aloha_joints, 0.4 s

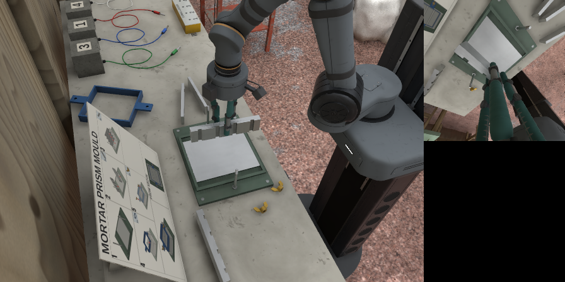R joints -19 57 12 132 -10 42 -45, 415 -103 154, 0 1 -100, -7 -100 -1, 28. Torso joints 816. Base. Camera 669 530 894, -21 -61 -77, -95 31 1
[-0.340, 0.992, 0.207, 2.303, -0.182, 0.738, -0.784, 0.22, 0.816, 0.000, 0.000, 0.000]

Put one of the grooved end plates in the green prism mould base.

[-0.135, 0.957, 0.343, 2.155, -0.188, 0.743, -1.011, 0.14, 0.816, 0.000, 0.000, 0.000]
